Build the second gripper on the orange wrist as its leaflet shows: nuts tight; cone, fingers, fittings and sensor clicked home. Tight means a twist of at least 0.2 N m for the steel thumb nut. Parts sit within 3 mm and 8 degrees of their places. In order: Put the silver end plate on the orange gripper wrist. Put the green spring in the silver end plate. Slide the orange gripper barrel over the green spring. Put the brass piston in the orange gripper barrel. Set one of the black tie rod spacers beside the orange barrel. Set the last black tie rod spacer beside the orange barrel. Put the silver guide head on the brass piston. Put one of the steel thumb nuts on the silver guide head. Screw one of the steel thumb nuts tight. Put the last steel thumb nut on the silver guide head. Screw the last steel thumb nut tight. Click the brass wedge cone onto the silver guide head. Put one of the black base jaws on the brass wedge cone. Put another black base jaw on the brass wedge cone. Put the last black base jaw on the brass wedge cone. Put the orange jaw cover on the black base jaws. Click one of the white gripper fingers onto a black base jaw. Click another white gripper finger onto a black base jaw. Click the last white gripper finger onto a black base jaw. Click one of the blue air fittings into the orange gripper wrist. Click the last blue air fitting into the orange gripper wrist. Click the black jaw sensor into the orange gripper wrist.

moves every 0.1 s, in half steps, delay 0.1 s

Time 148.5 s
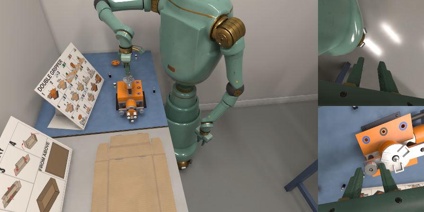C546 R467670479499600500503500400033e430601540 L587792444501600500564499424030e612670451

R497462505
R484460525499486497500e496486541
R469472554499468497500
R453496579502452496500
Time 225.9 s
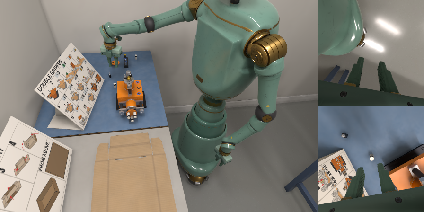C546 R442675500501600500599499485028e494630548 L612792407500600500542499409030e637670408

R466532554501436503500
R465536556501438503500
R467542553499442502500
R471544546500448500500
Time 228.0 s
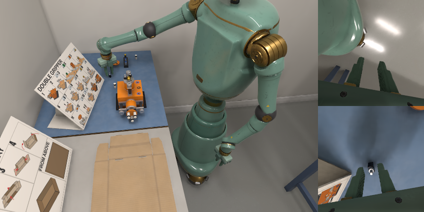C546 R429706520500600499579501562028e496636542 L612792407500600500542499409030e637670408

hold
hold
R502498501500500500472
hold
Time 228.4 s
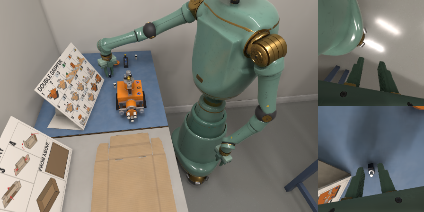C546 R429707520500600499579501561028e496636541 L612792407500600500542499409030e637670408

hold
hold
hold
hold
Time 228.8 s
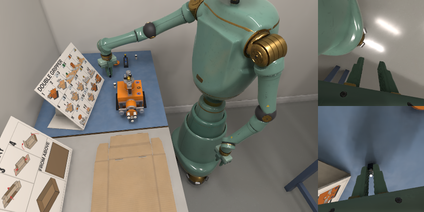C546 R429707520500600499579501561011e496636542 L612792407500600500542499409030e637670408

R501478498
R502452496
R510430490
R520418476
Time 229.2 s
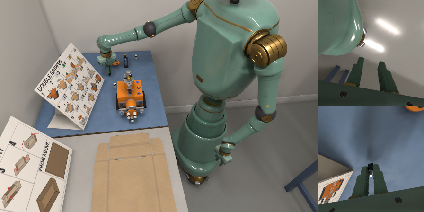C546 R429700520499600499579501561011e496635544 L612792407500600500542499409030e637670408

R535414455
R550414436501498498500
R562422420
R566426411
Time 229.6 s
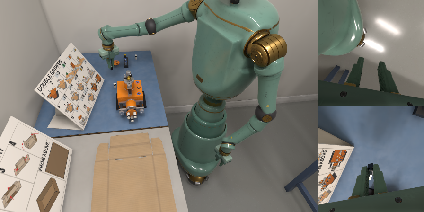C546 R437682509499600500578501562011e497634550 L612792407500600500542499409030e637670408

R567430409
R570428408
R571430407
R569432410
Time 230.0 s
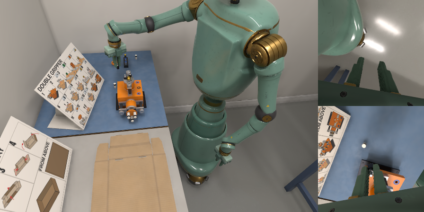C546 R452667489499600500578501562011e494630547 L612792407500600500542499409030e637670408

R565434413499498497500
R560442419
R556462426e485474449
R549484435e494492451
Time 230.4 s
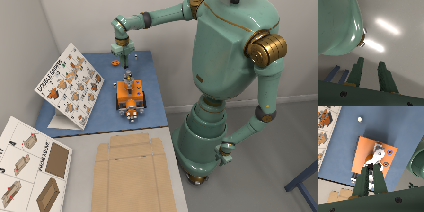C546 R465654471499600500578501563011e488620538 L612792407500600500542499409030e637670408

R535512453
R522534471
R511540488
R505530496
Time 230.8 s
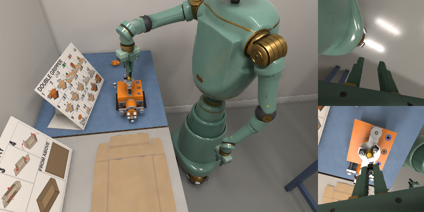C546 R472658462500600500578500563011e489621530 L612792407500600500542500409030e637670408

R501516498
hold
hold
hold
R500502504
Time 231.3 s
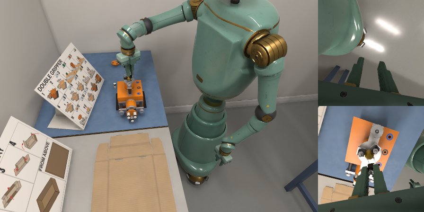C546 R472661462500600499578500563011e490625530 L612792407500600500542499409030e637670408

R498506504499502502500
R498512504
R499514502
R500516500
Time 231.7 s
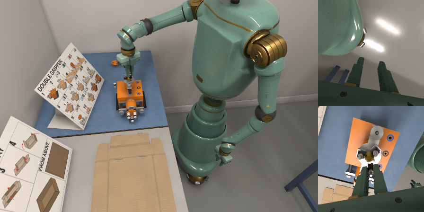C546 R472664463499600499578501562011e490626531 L612792407500600500542499409030e637670408

R501516498
R502510501
hold
hold
